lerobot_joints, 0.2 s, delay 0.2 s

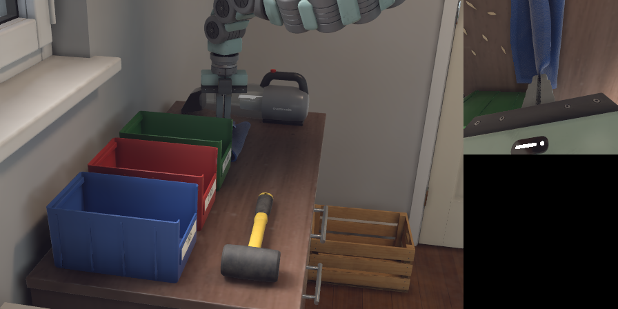R joints 32 0 -30 23 -59 -31 40, 508 -30 917, 0 0 -100, -97 -26 0, 4. Torso joints 542. Camera 235 1401 1479, 16 -90 -40, -98 -18 3
{"j1.pos": 32.0, "j2.pos": 0.2, "j3.pos": -29.6, "j4.pos": 23.3, "j5.pos": -59.3, "j6.pos": -30.7, "j7.pos": 40.0, "grip.pos": 4, "t1.pos": 542.3}

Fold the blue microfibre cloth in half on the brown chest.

{"j1.pos": 32.7, "j2.pos": 0.3, "j3.pos": -29.5, "j4.pos": 22.9, "j5.pos": -59.1, "j6.pos": -30.6, "j7.pos": 41.0, "grip.pos": 0, "t1.pos": 542.3}
